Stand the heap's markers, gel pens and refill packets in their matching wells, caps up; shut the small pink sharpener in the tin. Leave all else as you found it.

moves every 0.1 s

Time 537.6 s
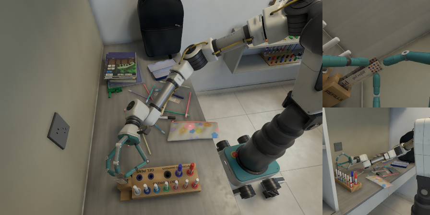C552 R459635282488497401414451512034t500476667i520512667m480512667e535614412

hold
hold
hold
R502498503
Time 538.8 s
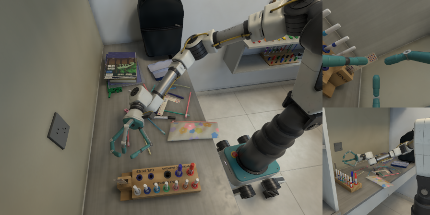C552 R463633298489501401420440509036t500476668i521512667m479512668e538611427

R517497533508493552500t500505500m504497500
R519498534508491558500t500505500i496498500m505498500
R520498535509490557500t500505500i496498500m505498500
R521497536510488555500t500505498i495497498m505497498
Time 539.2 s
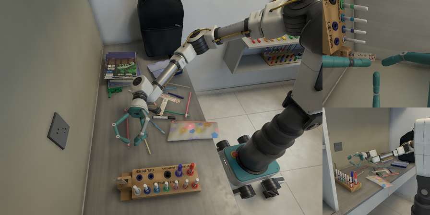C552 R470633309496507400471405495022t500483668i516509667m485509668e542610436

R521497537510487555500t500502500i499499500m501499500
R522496538510485555500i499500500
R522497538510484556500t500499501i500500501
R522496538510482556500
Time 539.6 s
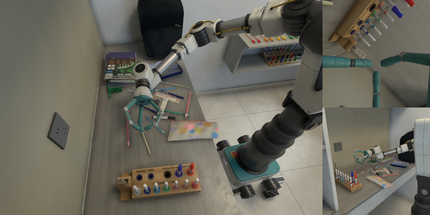C552 R477633322504520402534408483020t500484668i514508667m486508667e546605445

R522496538510481555500
R522496538510479554500
R523496537510477554500
R523496537510475554500
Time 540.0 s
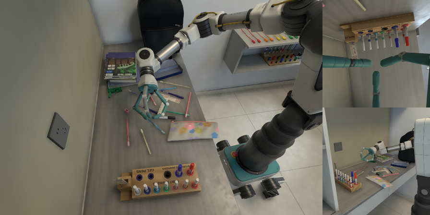C552 R484633333508534406580441486020t500484668i514508667m486508667e550598455

R523495537511473553500e512475525
R524495538511471552500e512474524
R524495538512469552500e513474523
R524496537513466551500e515475522
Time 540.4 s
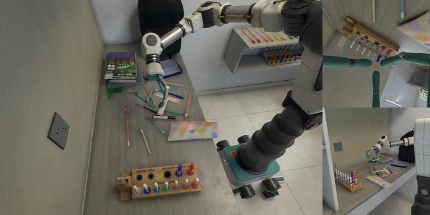C552 R493633348510554417599505516020t500484668i514508667m486508667e555590463

R524495537514464550500e515475521
R525496536515462549500e516475520
R525497537516460547500
R525499536517458545500
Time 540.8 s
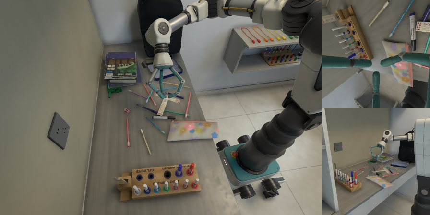C552 R500634360508571430573543552020t500484668i514508667m486508667e560582470

R525502537519456542500
R526508537521453540500
R527514538522451537500
R527519538523449533500
